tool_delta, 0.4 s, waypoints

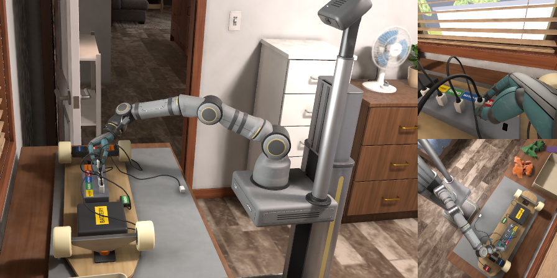R -320 742 1525, 18 71 -68, -97 1 -25, 4, tips 14 27 104, 15 48 106, 6 38 53. Base. Camera 842, 3 38 92, 100 -8 0

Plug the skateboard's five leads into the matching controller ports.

R493499507500499500496t503519493i502482492m500500500 B500500500
